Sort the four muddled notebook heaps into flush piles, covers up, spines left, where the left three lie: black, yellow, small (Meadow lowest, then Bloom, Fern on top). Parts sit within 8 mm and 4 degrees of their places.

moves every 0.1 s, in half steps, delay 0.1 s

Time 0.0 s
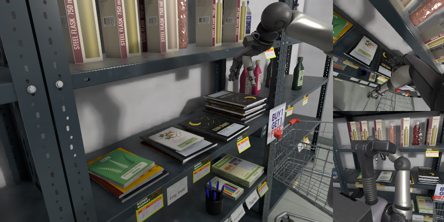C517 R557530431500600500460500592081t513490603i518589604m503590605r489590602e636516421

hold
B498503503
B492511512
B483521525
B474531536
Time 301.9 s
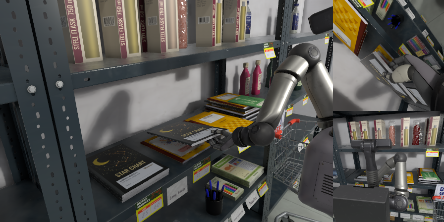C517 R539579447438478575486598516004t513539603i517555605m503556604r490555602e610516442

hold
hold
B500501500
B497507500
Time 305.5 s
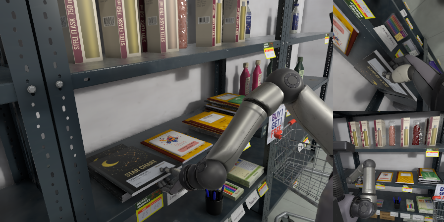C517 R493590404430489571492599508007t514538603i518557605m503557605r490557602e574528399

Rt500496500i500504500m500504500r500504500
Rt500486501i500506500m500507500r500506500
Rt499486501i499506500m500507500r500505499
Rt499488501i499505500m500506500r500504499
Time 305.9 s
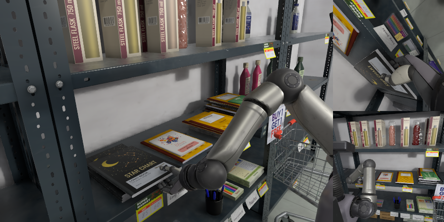C517 R493590404430489570492599508021t514529603i518563605m503564605r490563602e574528399

Ri499503500m500502501
Rm500499500
Rt500498500m500498500r500499500
Ri500499500m500498500r500498500
Ri500498500r500497501
Ri500497500m500498500
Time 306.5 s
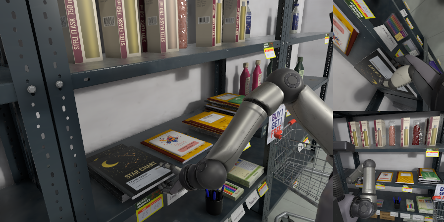C517 R493590404430489570492599508034t512520604i517567605m503567605r489565602e574528399

Rr500497500
Rr500497500
hold
hold
Rr500498500
hold
Rr500498499
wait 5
Rr501498500
hold
hold
hold
hold
Rr500497500
hold
Rr499498500
Rm500498500
Ri500497500m500496500
Ri500496500m500495500r500498499
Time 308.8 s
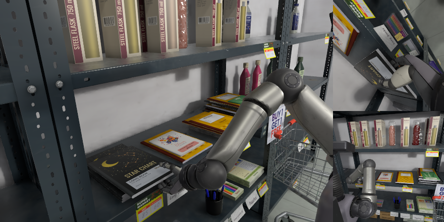C517 R493590404430489570492599508032t512520604i517565605m503565605r489563602e574528399

Ri500496500m500495500
Ri500497500m500496500
Ri500497500m500496500r500501500
Rr500501501
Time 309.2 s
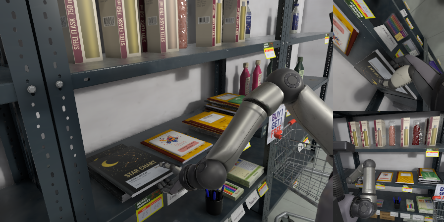C517 R493590404430489570492599508029t512520604i517561605m503561606r489561602e574528399

Rm500497499r500499501
Ri501498500m500497499r500498500
R500500500
R498502499492498493500
R497506501483498483500
R494510504468500467500
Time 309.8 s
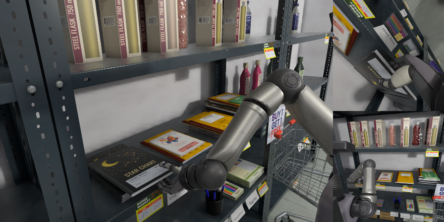C517 R493590404430490570493599507027t512520604i518559605m503559605r489560602e574528399

R493514508457500456500
R490518509449500447500m500499500
R488518508447500448500i499500500
R489516507455498455500
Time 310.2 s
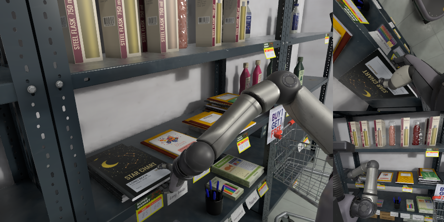C517 R492594405431522569516598485027t512520604i518559605m503559605r489560602e576531406

R492512504464498465500m500499499
R503506497480498480500
R512502490491500490500m500501500
R521500478
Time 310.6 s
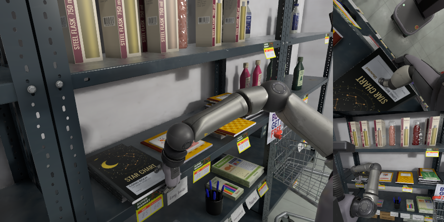C517 R490597406439552560537585463026t512520604i517559605m503558605r489560602e573538411

R528498472
R528498470
R527498474
hold
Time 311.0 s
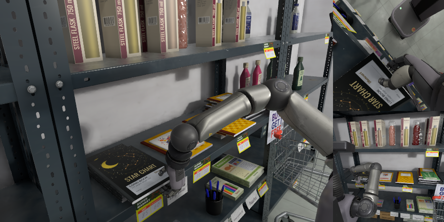C517 R495597402440553560538585462027t512520604i517559605m503559605r489560602e575536411

R510500491
R503500497
hold
hold
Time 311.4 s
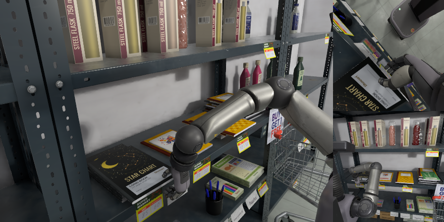C517 R497597400440553560538585462027t512520604i517559605m503559605r489560602e576535411

hold
R503490482493488491500
R501480468484474481500
R485474473478464473500
R464474493479464471500
R454482515484474479500
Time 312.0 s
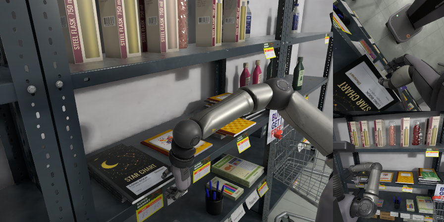C517 R496595396439563548549578461027t512520604i517559605m503559605r489560602e575537412

R455492528
R460496534
R462498539
R462500539502500501500
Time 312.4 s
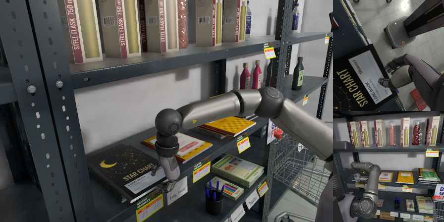C517 R489593400440571537560570462027t512520604i517560605m503559605r489560602e569543411

R465500536
R472500528i501499500
R480498520
hold
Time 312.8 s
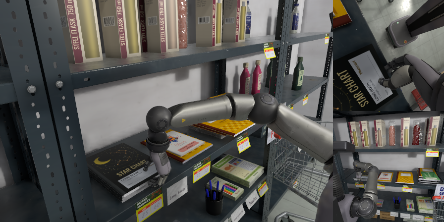C517 R483594406440571537560570462027t512520604i517560606m503559605r489560602e565546409

hold
R505494493
R512484485503502503500
R516464470512512519500
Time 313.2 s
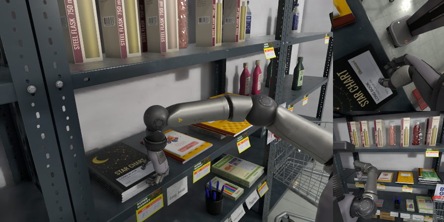C517 R482593407440571537560570462027t512520604i518560606m503559605r489560602e564547408

R516444457525524537500i499500500
R514432445539532551500
R510432446544536555500
R504452461532526540500
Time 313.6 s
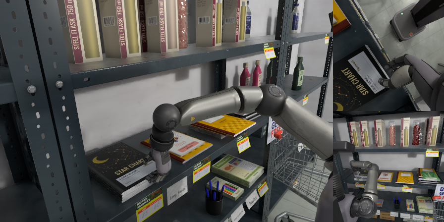C517 R483587403435559548547581465027t512520604i518559606m503559605r489560602e570537407

hold
hold
hold
hold
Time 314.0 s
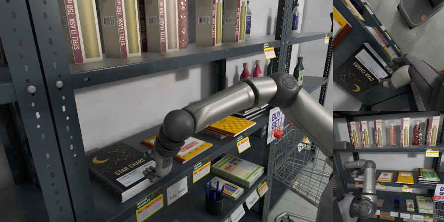C517 R484578397433535566524594475027t512520604i517559606m503559605r489560602e572530400

hold
hold
R503500499
hold
R503498499
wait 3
R499502536509486486500
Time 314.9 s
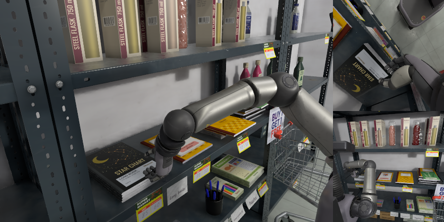C517 R484578398433535566524594475027t512520604i517559606m503559605r489560602e572530401

R498506578518468470500
R497510627530448454500
R497514657537434446500
R497514680548422441500
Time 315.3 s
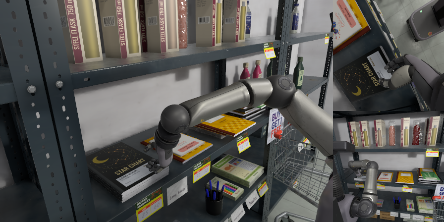C517 R484580411428540556544589493027t512520604i517559606m503559605r489560602e573533405

R497516697555412437500
R497518708561402440500
R495518712564396443500
R495518707566396450500
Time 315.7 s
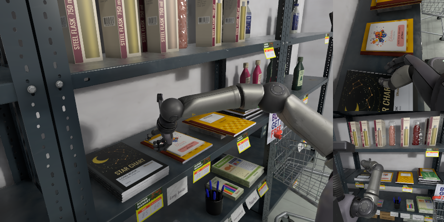C517 R483583444422554531562563547027t512520604i517559606m503559605r489560602e575540415

R493518696565398458500
R492520674559406467500
R493520649552418475500
R497520612540436483500
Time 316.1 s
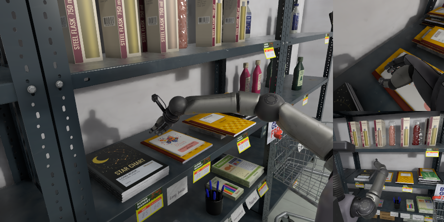C517 R482588477427568506531525592027t512520604i517559606m503559605r489560602e578550424

R497522578529456490500
R497524542517474496500
R496528516
R499528502
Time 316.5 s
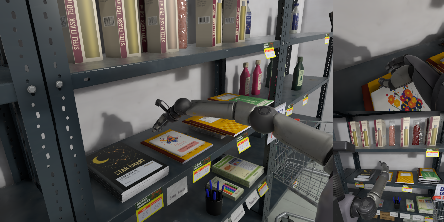C517 R482592490431572499507508599027t512520604i517559606m503559605r489560602e576561426

R501524496502500501500
R508516490
R516506480
R532500465
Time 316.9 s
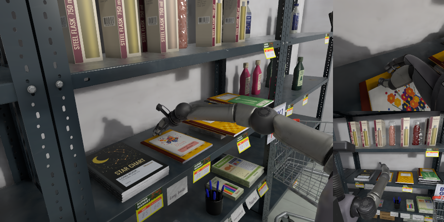C517 R483596489431572499507507599027t512520604i517559606m503559605r489560602e577563428

R547496454
R559498441
R565498435
R563500434r500499500
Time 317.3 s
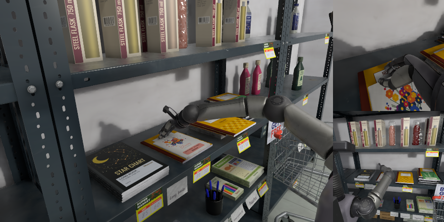C517 R491596482430572500507507599027t512520604i517559606m503559605r489560602e588555431

R559498439
R547498449
R535498464
R519500477
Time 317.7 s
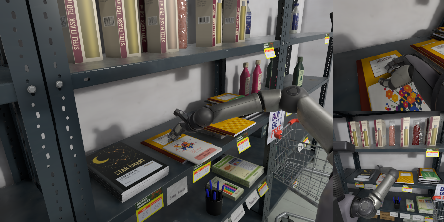C517 R500596472430572500507507599027t512520604i517559606m503559605r489560602e600548433

R508496490
R500476496
R500456496498504499500
R513454488490518503500
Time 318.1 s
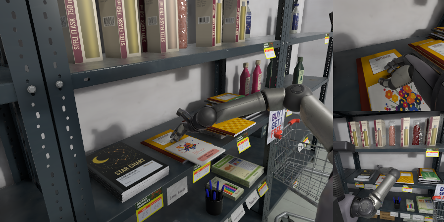C517 R502595471431572500507507599027t512520604i517559606m503559605r489560602e603546433

R534466477478540507500
R564480460459572512500
R587486445444598519500
R599492435434612527500
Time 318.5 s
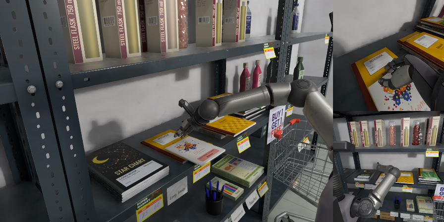C517 R509589467428569508533524591027t512520604i517559606m503559605r489559602e605542431

R604494432432618534500
R607500431432618539500
R607504431432616545500
R605510430434614550500
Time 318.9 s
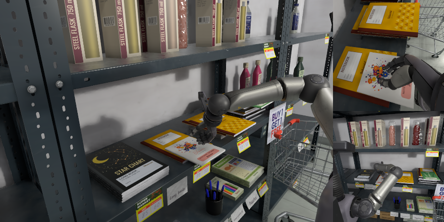C517 R524588458427562529568558545027t512520604i517559606m503559605r489559602e613538430

R602514433439608554500
R586518442449592549500
R564522456464568540500
R536534473478540524500
